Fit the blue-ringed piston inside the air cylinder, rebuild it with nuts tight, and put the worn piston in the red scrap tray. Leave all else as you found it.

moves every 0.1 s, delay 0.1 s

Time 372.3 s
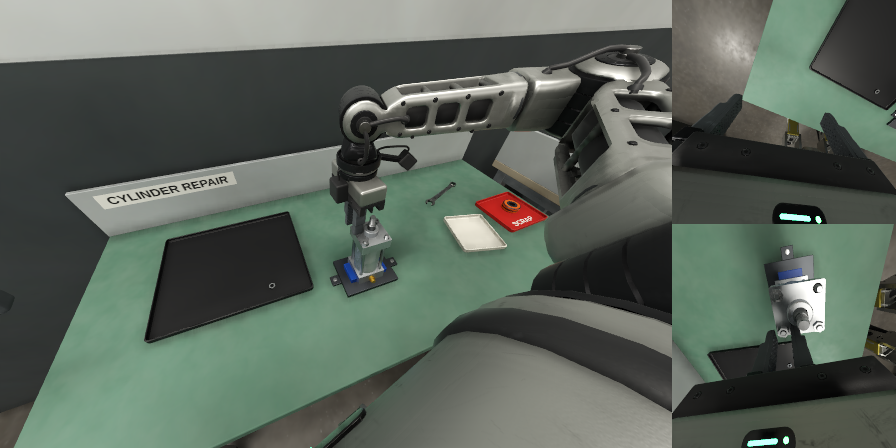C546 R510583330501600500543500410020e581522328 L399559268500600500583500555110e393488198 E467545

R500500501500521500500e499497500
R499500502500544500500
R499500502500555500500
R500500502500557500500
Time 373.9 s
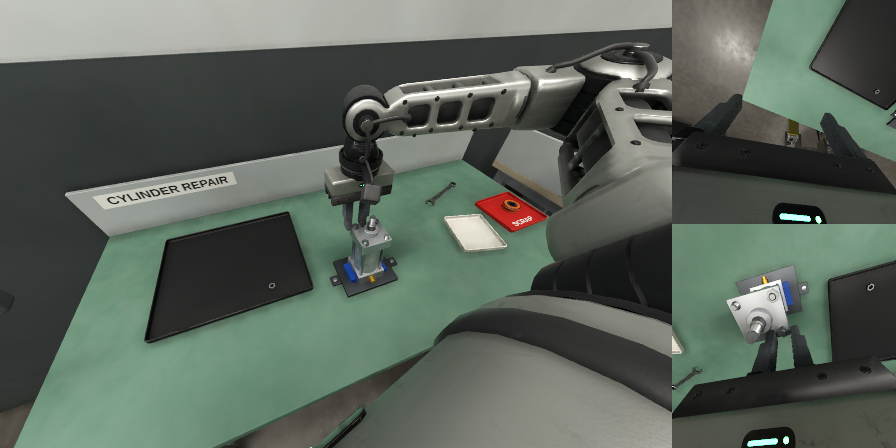C546 R510584332500600500410500457020e582522327 L399559268500600500583500555110e393488198 E467545

R499500498500444500500
R499500498500444500500
R499500498500443500500
R500500498500443500500e500499500
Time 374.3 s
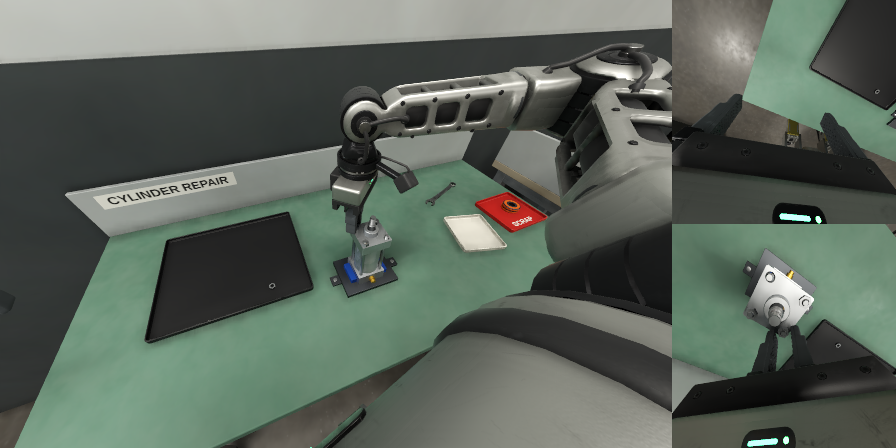C546 R510584331500600500471500404020e581522328 L399559268500600500583500555110e393488198 E467545

R501500497500444500500
R501500498500448500480
R500500499500467500500
R500500500500487500500
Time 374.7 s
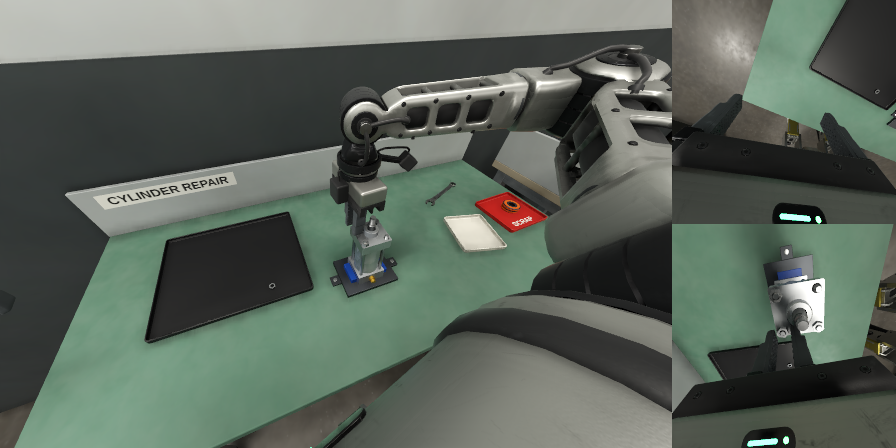C546 R510584330500600500550500413015e581522327 L399559268500600500583500555110e393488198 E467545

hold
hold
hold
R499500501500524500500
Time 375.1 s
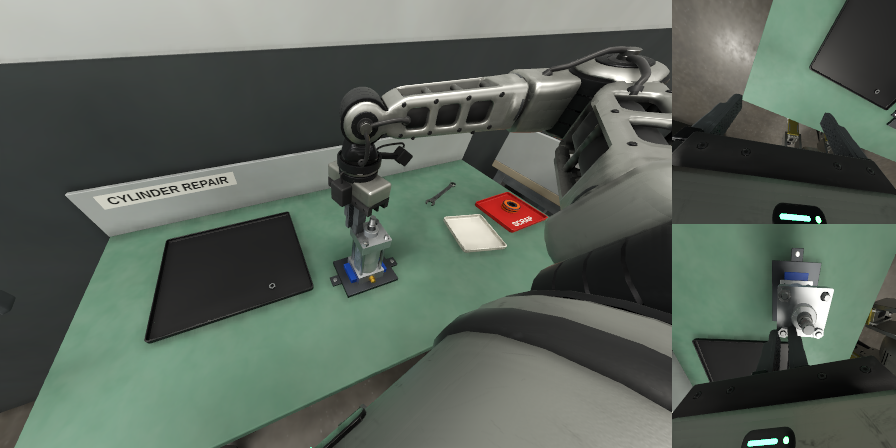C546 R510584330500600500560500420012e581522327 L399559268500600500583500555110e393488198 E467545

R499500502500547500500e499497500
R499500502500556500500
R500500502500556500500
R500500502500556500500
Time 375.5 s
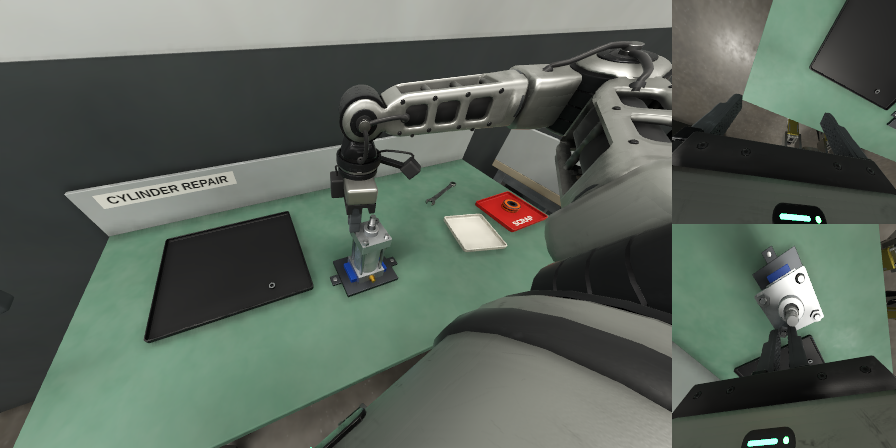C546 R510583331501600500499500400012e581521328 L399559268500600500583500555110e393488198 E467545

R501500502500557500500e502497499
R501500502500557500500
R502500502500556500500
R502500502500556500500
